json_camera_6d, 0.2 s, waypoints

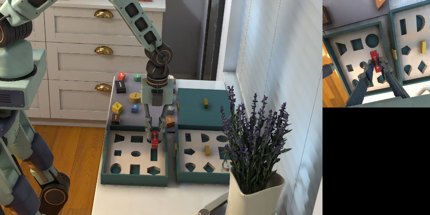R -20 81 1687, -4 86 51, 100 2 5, 19. Base. Camera 1015, 5 -86 -51
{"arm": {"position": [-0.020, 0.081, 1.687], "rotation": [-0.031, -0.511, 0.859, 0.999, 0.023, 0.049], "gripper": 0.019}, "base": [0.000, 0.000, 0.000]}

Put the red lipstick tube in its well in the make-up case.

{"arm": {"position": [-0.021, 0.104, 1.677], "rotation": [-0.030, -0.507, 0.862, 0.999, 0.022, 0.047], "gripper": 0.014}, "base": [0.000, 0.000, 0.000]}
